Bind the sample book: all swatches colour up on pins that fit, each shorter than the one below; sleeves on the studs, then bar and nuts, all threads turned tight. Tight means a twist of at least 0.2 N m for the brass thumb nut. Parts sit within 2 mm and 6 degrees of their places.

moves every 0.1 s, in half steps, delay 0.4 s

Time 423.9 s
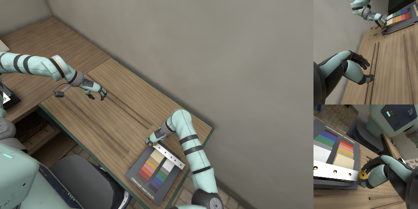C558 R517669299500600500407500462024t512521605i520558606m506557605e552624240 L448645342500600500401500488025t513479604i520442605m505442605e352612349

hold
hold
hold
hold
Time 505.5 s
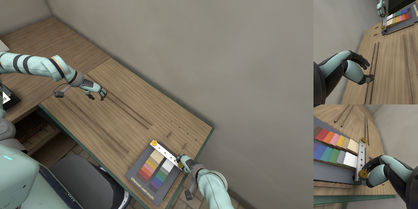C558 R549670274501600499469502595018t513527604i520560605m505556605e554599187 L448645342500600500401500488025t513479604i520442605m505442605e352612349

R497498503501594497500e517514543
R497498503501602497500
R497498503502606499500t501509497i500499500m500494498
R500498504502606499500t500501500i500501500m500501500
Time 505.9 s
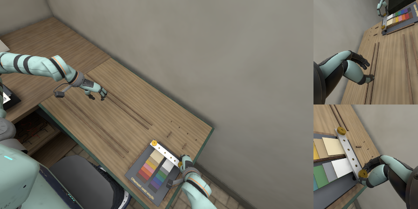C558 R548670274499600499531502595018t512526604i519559604m506556605e553597184 L448645342500600500401500488025t513479604i520442605m505442605e352612349

R500496504499580498500t500499500
R499496503499538496500t501500500i500503500m500502500
R499498498499486498500t502500500i500503500m500503500
R500498496500436500500t502499500i500503500m500503500e492494437
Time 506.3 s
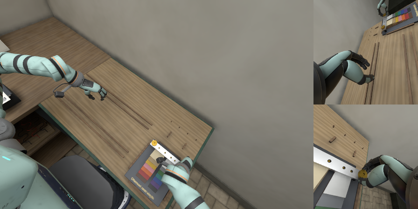C558 R548670274499600500588501547019t512525604i519559604m506555605e557601196 L448645342500600500401500488025t513479604i520442605m505442605e353612349

R500498496500406500500i500501500m500503500
R500498496500394500500t501500499i500498500m500503500
R500498496500396500500i500497500
R501496497501402502500t500497500
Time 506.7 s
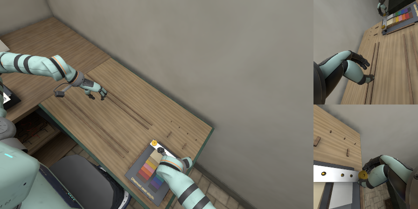C558 R548670275500600500594500535025t511522604i519561604m506557605e558602205 L448645342500600500401500488025t513479604i520442605m505442605e352612349

R500496500503408501500i501500501
R500494500503416501500
R502496499503422501500
R501496497503418501500t500499500i501496500
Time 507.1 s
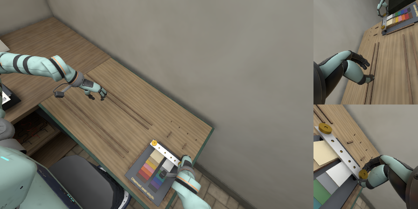C558 R548671274500600498543502590026t513522604i519560604m506561605e554599188 L448645342500600500401500488025t513479604i520442605m505442605e352612348

R497496497500408500500i501494499
R493496499501400502500i501490499e518526551
R490498496499394503500i503487498
R491496493500392500500t500504500i502506500m500495500
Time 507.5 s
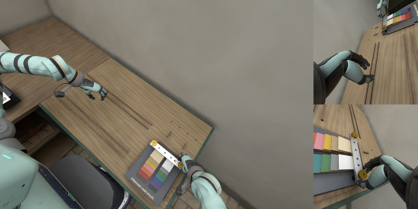C558 R549670275501600499481501598032t512519604i519566606m506561605e553597185 L448645342500600500401500488025t513479604i520442605m505442605e352612349

R497496497500394500500t500503500i501512500
R501500502498414501500
R501500502497456499500t500503500i500506500m500501500
Rm500501500
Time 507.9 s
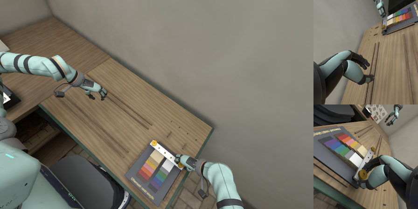C558 R549670275500600500419500559028t512519604i520558605m506561605e556602193 L448645342500600500401500488025t513479604i520442605m505442605e352612348

R499496496i499497500m500498499
R499496496500500500500t501507498i499493500m500494498
R499498498t501511497i499491500m500492498
hold
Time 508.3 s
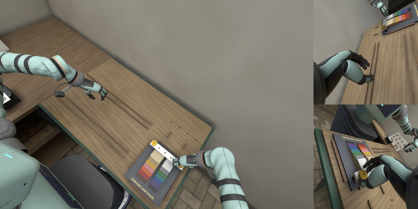C558 R549670275500600500401500514030t512522604i520572605m506558605e559607206 L448645342500600500401500488025t513479604i520442605m505442605e352612349

Rt501512497i500494500m499492498
Rt501512497i500496499m499491497
Rt501512497i500496499m499490497
Rt501513496m500489497
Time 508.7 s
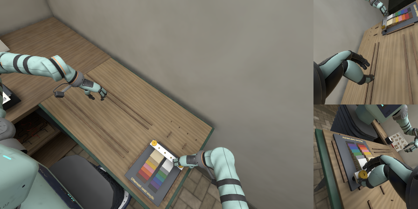C558 R549670275500600500401500514024t513524604i519565605m506557605e559607206 L448645342500600500401500488025t513479604i520442605m505442605e352612348

Rt500510497i500499500m500490497
Rt500506498i500502500m500493498
hold
R499498496500520500500
R499498496500560500500e494480459
R497498497500592500500t500508498m500493498
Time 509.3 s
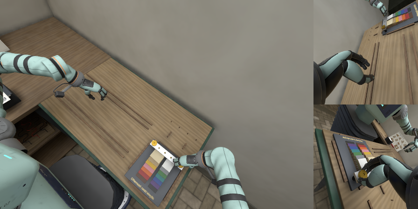C558 R549670275500600500401500514020t513525604i519560604m505557605e559607206 L448645342500600500401500488025t513479604i520442605m505442605e352612349

R496496495500604500500t502510498i500499500m500493498
R496496495500604500500t503512497i500498500m500493498
R496498495499604498500t504514496i500497500m500492497
R497498497502598499500t504516495i500496500m500490496
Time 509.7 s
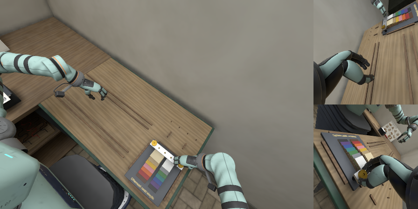C558 R549670275500600500409500542021t511525604i519562604m505555605e558605202 L448645342500600500401500488025t513479604i520442605m505442605e352612349

R493498499503588501500
R491498499503580501500
R491498499502580499500t504517495i500497499m499488496
R494498500500586500500
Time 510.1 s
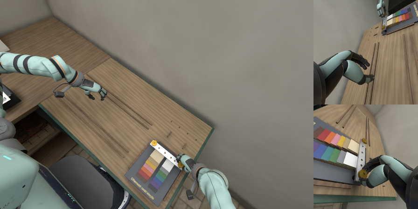C558 R549670274501600498466502594019t511526604i519560604m505555605e554598188 L448645342500600500401500488025t513479604i520442605m505442605e352612348

R494496502502594499500
R493496505502600499500e522518560
R496498506502604499500t502510497i500498500m500493498e526518586
R496498506499606498500t500502499i500499500m500499499
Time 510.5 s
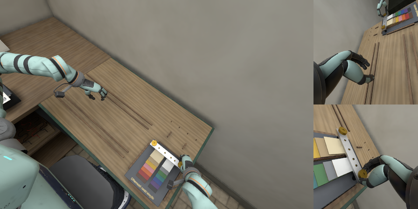C558 R548670274500600499528501596018t511527604i520559604m506555605e553596185 L448645342500600500401500488025t513479604i520442605m505442605e352612349

R498496505499588496500t500499500i500501500m500501500
R499496503499546496500t501499500i500502500m500502500
R498496501499498498500t502499500i500504500m500502500
R499498498500446500500t502499500i500504500m500503500
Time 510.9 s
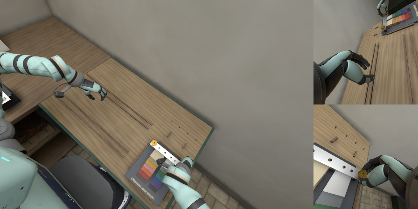C558 R548670274499600500586501550018t511525604i520558604m505555605e557600196 L448645342500600500401500488025t513479604i520442605m505442605e352612349

R500498496501410502500t502499499m500503499
R500498496500396500500i500499500m500503500
R499498498502396499500t501499500i500497500
R499498498501402502500i500496500
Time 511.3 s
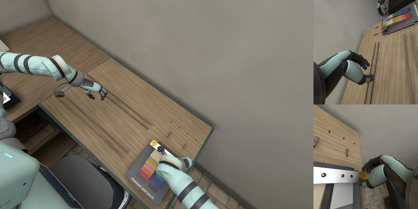C558 R548670275500600500595500532024t510522604i520561604m505558606e558601206 L448645342500600500401500488025t513479604i520442605m505442605e352612349

R501496497501406502500m500499500
R502494499503414501500t500498500i500499500m500501500e493484488
R502496499503420501500
R499496498501418502500t500498500
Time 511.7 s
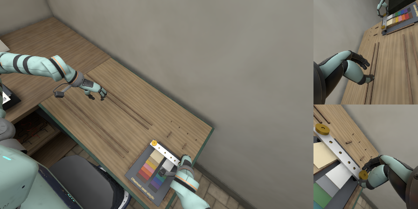C558 R548671275500600498547501589027t511521604i520560604m505560605e555599189 L448645342500600500401500488025t513479604i520442605m505442605e352612349

R497496497501408502500i501495500
R494496496501398502500i501491499
R490496496501392502500i502488499
R491498495501394502500t501504500i503504500m500495500
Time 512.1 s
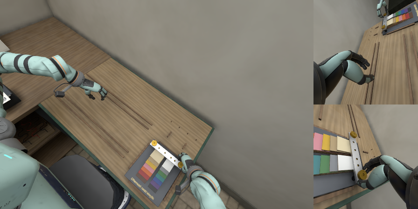C558 R549670275501600499484502599031t511519604i519564605m505561605e553596185 L448645342500600500401500488025t513479604i520442605m505442605e352612349

R496498500499394503500i501511501
R499498503498410501500m500495500
R501498502497452499500t501503501i500505500m500496500
R499498498497486499500t501501500i500496500m500499500
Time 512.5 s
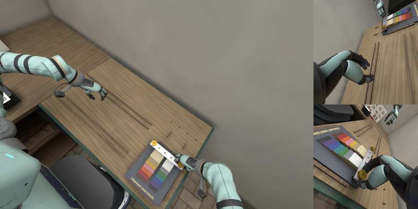C558 R549670275501600500420500561028t511519604i519558605m505561605e556601193 L448645342500600500401500488025t513479604i520442605m505442605e352612348

Rt501507498i499492499m500496498
hold
R499498498500500500500t501507498i500494499m500495498
Rt501508498i500496500
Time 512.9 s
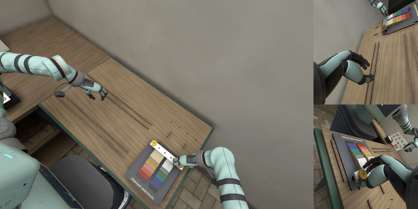C558 R549670275500600500401500514028t512523605i520570606m505556606e559607206 L448645342500600500401500488025t513479604i520442605m505442605e352612349

Rt501510498m500494499
R497496497i500498500m500494498
Rt500511497i500497499m500492498
Rt501513496i500497499m500492497
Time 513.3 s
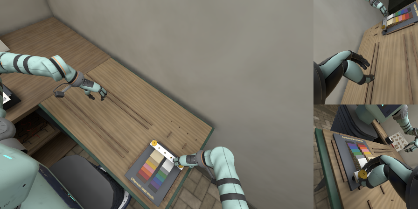C558 R549670275500600500401500513022t513524604i520561605m505556605e559607206 L448645342500600500401500488025t513479604i520442605m505442605e352612348

Rt501515495i499496499m500491497
Rt501517494i499496499m500490496
hold
Ri500495499
Rt500508498i500498500m500495499
Rt500499500i500501500m499500500
Rt500499500m500501500
Rt500499500i500502500m500502500
Rt500499500i500503500m500503500
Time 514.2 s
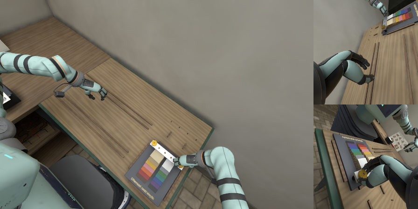C558 R549670275500600500401500514019t513525604i519558604m505555605e559607206 L448645342500600500401500488025t513479604i520442605m505442605e352612348

Rt500497500i500504500m500504500
Rt500492500i500506501m500509500
Rt500492500m501507500
Ri500502500
Ri500499500
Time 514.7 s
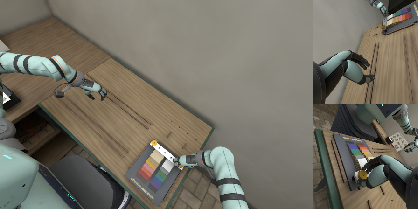C558 R548670275500600500401500514024t512522604i519560605m505557606e559607206 L448645342500600500401500488025t513479604i520442605m505442605e352612348

hold
hold
hold
hold
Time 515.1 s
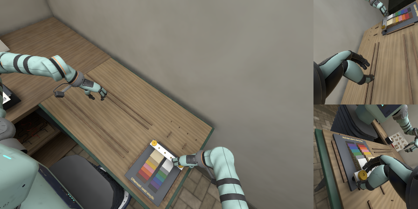C558 R548670275500600500401500514037t512515604i519566605m505565605e559607206 L448645342500600500401500488025t513479604i520442605m505442605e352612349

hold
hold
R499496498500498500500
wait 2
Rt500501500m500499500
R497498497t500502500
Rt501508499i500496499m500496499
Rt500501500i500499500m500499500
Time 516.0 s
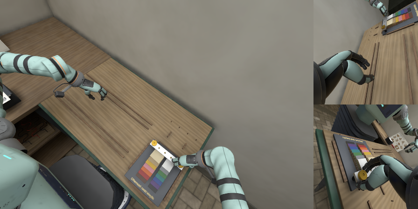C558 R549670275500600500401500513038t512514604i519564605m506565605e559607207 L448645342500600500401500488025t513479604i520442605m505442605e352612349

Rt501506499i500497499m500496499
Rt500499501i501499501m500498501
Rt500503500i501496500m500495500
Rt500502501m500496501
Rt500504500i500495500m500495500
Ri500496500m500496500
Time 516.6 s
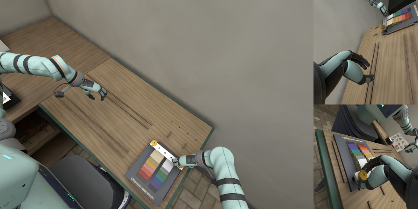C558 R548670275500600500401500513030t513519604i519562605m506562605e559607206 L448645342500600500401500488025t513479604i520442605m505442605e352612349

Rt500504500i500496500
Rt500505499i499499500m500496499
Rt501512497i499496499m499493497
Rt501518494i498493498m499491496
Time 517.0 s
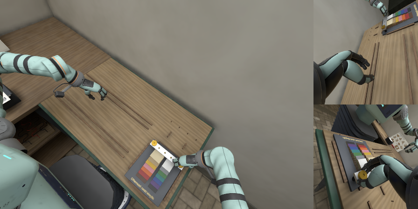C558 R548670275500600500401500513023t513521604i520558605m506557606e559607206 L448645342500600500401500488025t513479604i520442605m505442605e352612349

hold
Rt501518494i499491497m500489496
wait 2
Ri499492498
R499496498500508500500
R499496496500546500500t501519494i498492498
R499498496500588500500
R499498496500606500500
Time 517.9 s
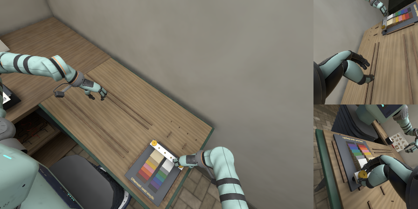C558 R548670275500600500401500513019t513524604i520555605m505555605e559607206 L448645342500600500401500488025t513479604i520442605m505442605e352612349

R499496496502606499500t503521493i498490497m499489496e479464433
R499496498502590499500t505525490i498487496m499486494
R499496498502570499500t506525490
R497498499500562500500
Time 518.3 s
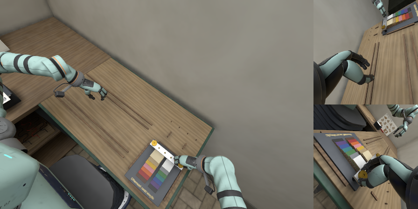C558 R548670275500600499416500554019t512524604i520556605m505555605e558605199 L448645342500600500401500488025t513479604i520442605m505442605e352612348

R497498499500560500500t505525490
R497496497502560499500
R497496497500560500500
R497498497500560500500
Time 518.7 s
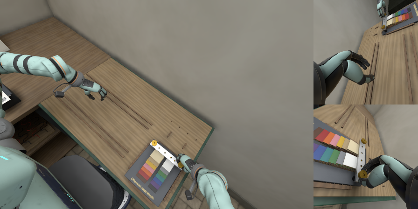C558 R548670275500600499465501593017t511525604i520556605m504554605e554599187 L448645342500600500401500488025t513479604i520442605m505442605e352612348

R497498497500560500500
R497496499502560499500t508525490
R497496499502560499500
R497496499499560498500
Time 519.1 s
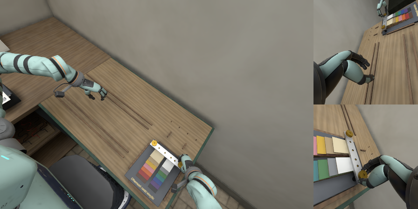C558 R548670275500600499509501600017t510525604i520555605m504554605e553596184 L448645342500600500401500488025t513479604i520442605m505442605e352612349

R497496499499556498500
R497496499499534498500
R497496499499512498500t510525489i498487495e503498518
hold
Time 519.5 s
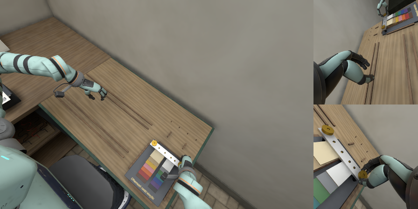C558 R548670275499600500552500586017t509525604i520555605m505554605e554598186 L448645342500600500401500488025t513479604i520442605m505442605e352612348

hold
Rt509520493i498490497m500490496
Rt503507499i499497499m500497499
Rt500499500i500501500m500501500
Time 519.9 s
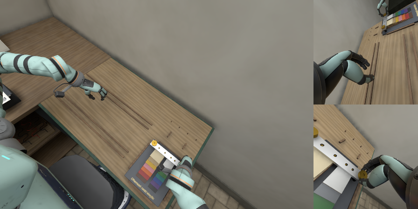C558 R548670275500600500568499573016t508525604i520554605m505554605e555600191 L448645342500600500401500488025t513479604i520442605m505442605e352612348

Rt500499500i500501500m500501500
Rt501498500i500502500m500501500
Rt501498500i500502500m500502500
Rt502494500i500506500m500505500
Rt503492500i500508500m500508499
Ri500505500m500506499
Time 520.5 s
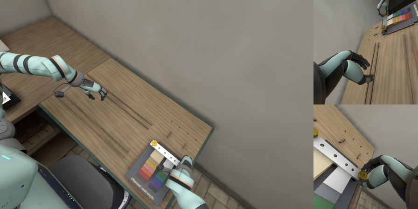C558 R548670275501600500568500573021t508523604i520557605m505557606e555599191 L448645342500600500401500488025t513479604i520442605m505442605e352612348

Rt503496501m500503500
hold
hold
hold
hold
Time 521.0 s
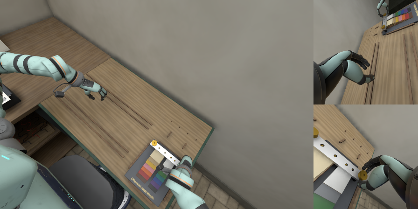C558 R548670275501600500568500573035t510516604i520564605m505563605e555599191 L448645342500600500401500488025t513479604i520442605m505442605e352612349

R499494498
R499482498
R499468498
R499458498
R501450497t501498500i500502501m501502500
R516442491t501493500i500508501m501508500
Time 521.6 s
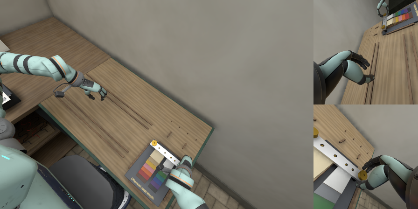C558 R548670275501600500568500573036t512515605i520564605m505564605e555599191 L448645342500600500401500488025t513479604i520442605m505442605e352612349

R539438484t500491500i500509500m500509500
R563440475
R577446467
R575452467
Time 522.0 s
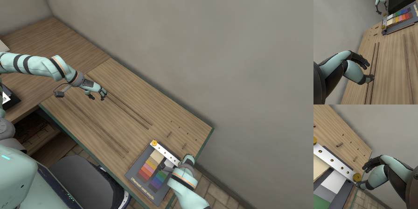C558 R548662275501600500568500573037t512514605i520564605m505564605e554595189 L448645342500600500401500488025t513479604i520442605m505442605e352612349

R564460472
R546470481500502500500
R530480488
R512488493
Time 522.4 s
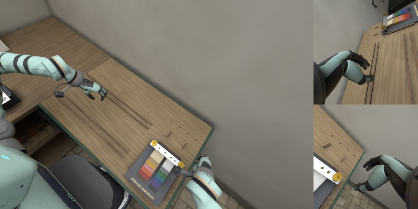C558 R561649270500600500568500573054t512506605i520573605m505572605e549590179 L448645342500600500401500488025t513479604i520442605m505442605e352612349

hold
hold
hold
hold
